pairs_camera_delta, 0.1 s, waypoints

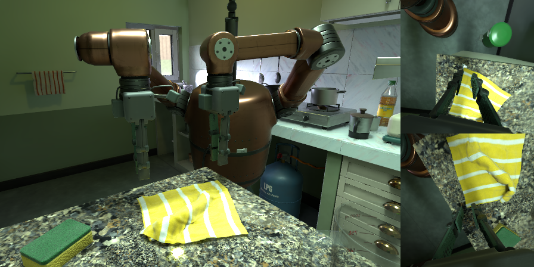R -138 80 576, 0 96 29, 40 27 -88, 25. L 50 57 650, 2 96 29, 46 25 -85, 24. Camera 1236, -1 -96 -28

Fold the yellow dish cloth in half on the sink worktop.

R: position x=+0 y=+17 z=+0 rotation rx=-0.4 ry=+2.1 rz=+0.6 | L: position x=-5 y=+16 z=+4 rotation rx=+0.0 ry=+1.6 rz=+1.2
